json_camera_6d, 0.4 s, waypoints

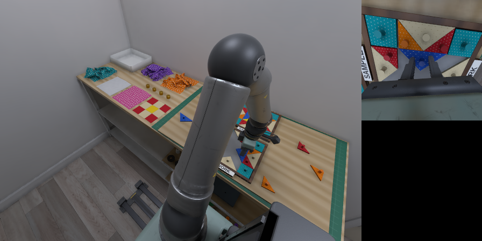R 300 145 732, 0 69 72, -43 65 -63, 30. Base. Camera 1486, 0 -69 -72
{"arm": {"position": [0.300, 0.145, 0.732], "rotation": [0.904, 0.309, -0.297, -0.428, 0.651, -0.627], "gripper": 0.030}, "base": [0.000, 0.000, 0.000]}

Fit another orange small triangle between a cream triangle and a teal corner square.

{"arm": {"position": [0.332, 0.138, 0.711], "rotation": [0.904, 0.307, -0.297, -0.427, 0.651, -0.627], "gripper": 0.030}, "base": [0.000, 0.000, 0.000]}
